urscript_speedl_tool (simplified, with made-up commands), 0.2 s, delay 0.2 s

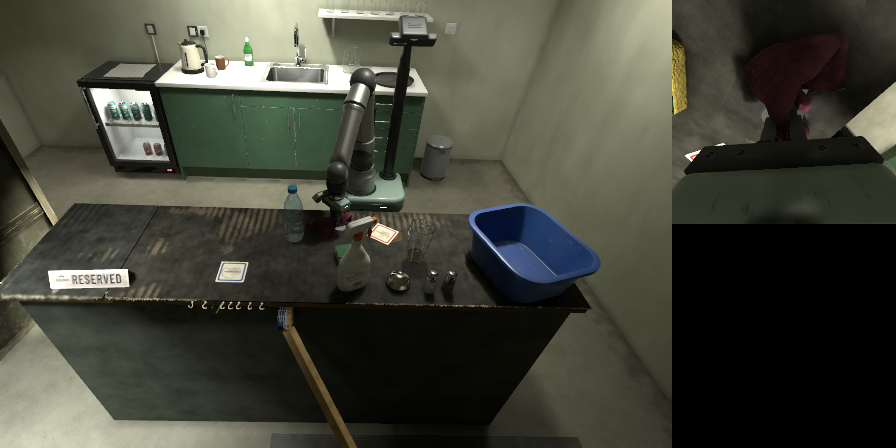R 31 908 1114, 0 100 0, -65 0 76, 12. Base. Camera 934, 2 64 77, 100 -4 0

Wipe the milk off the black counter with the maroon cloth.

speedl(in_tool([-0.024, -0.056, 0.001, 0.00, 0.00, 0.00]), a=5)
rq_move(239)
set_base([0.000, 0.000, 0.00])
